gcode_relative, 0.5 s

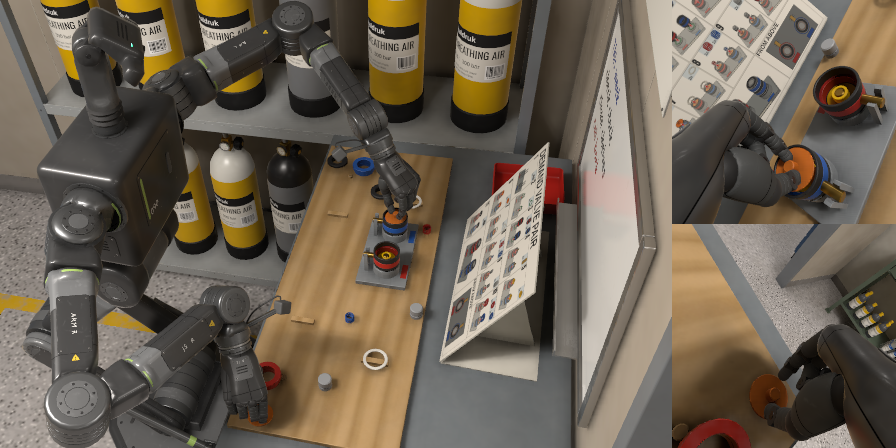R 373 -333 858, 0 0 -100, 50 -87 0, 15, tips 15 25 125, 15 68 126, 6 44 75, -10 40 66, -21 39 60. L 547 177 921, 0 0 -100, -81 59 0, 1, tips 15 -36 125, 16 -60 125, 6 -44 68, -10 -41 61, -21 -40 55. Base. Camera 735 -979 2049, -19 68 -70, 97 23 -5

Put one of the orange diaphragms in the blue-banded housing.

T1 G91 G1 X-0.2 Y0.2 Z-6.3 A0.0 B0.0 C0.0 S15.3
T2 G91 G1 X-0.2 Y-0.3 Z-8.5 A0.0 B0.0 C0.0 S0.0
